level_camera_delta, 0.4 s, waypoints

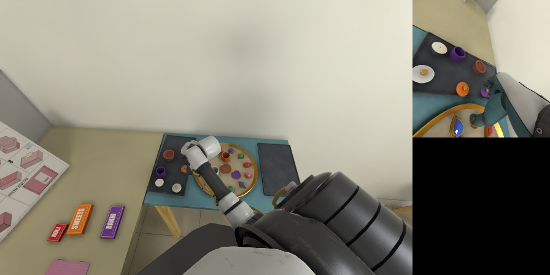R -66 712 460, 10 98 15, -83 0 56, 45, tips 15 6 124, 15 88 126, 7 44 74, -10 41 65, -22 40 58. Base. Head -36 50. Camera 1547, 0 77 64, 100 0 0

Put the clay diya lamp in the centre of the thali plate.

R378504554482500513499t500500500i500501500m500500500r500499501l501499501 B500500500
